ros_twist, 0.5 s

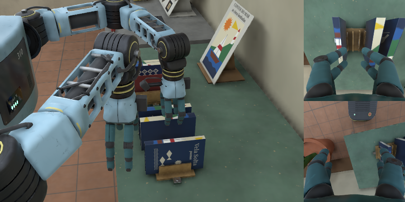R 392 -126 282, 0 0 -100, 0 100 0, 112, tips 19 -66 131, 19 66 131, -19 66 131, -19 -66 131. L 496 127 180, 0 1 -100, -21 98 1, 32, tips 19 24 131, 19 -25 131, -19 -25 131, -19 24 131. Base. Camera 496 -691 764, -6 84 -55, 100 6 -2

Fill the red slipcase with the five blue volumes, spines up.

right_twist: {linear: {x: 0.000, y: -0.001, z: 0.000}, angular: {x: 0.00, y: 0.00, z: 0.00}}
right_gripper: {position: 0.112}
right_thumb: {thumb_x: 0.000, thumb_y: 0.000, thumb_z: 0.000}
right_index: {index_x: 0.000, index_y: 0.000, index_z: 0.000}
right_middle: {middle_x: 0.000, middle_y: 0.000, middle_z: 0.000}
right_ring: {ring_x: 0.000, ring_y: 0.000, ring_z: 0.000}
left_twist: {linear: {x: 0.013, y: -0.058, z: -0.100}, angular: {x: 0.00, y: 0.00, z: 0.00}}
left_gripper: {position: 0.033}
left_thumb: {thumb_x: 0.000, thumb_y: 0.000, thumb_z: 0.000}
left_index: {index_x: 0.000, index_y: 0.000, index_z: 0.000}
left_middle: {middle_x: 0.000, middle_y: 0.000, middle_z: 0.000}
left_ring: {ring_x: 0.000, ring_y: 0.000, ring_z: 0.000}
cmd_vel: {linear: {x: 0.000, y: 0.000}, angular: {z: 0.000}}
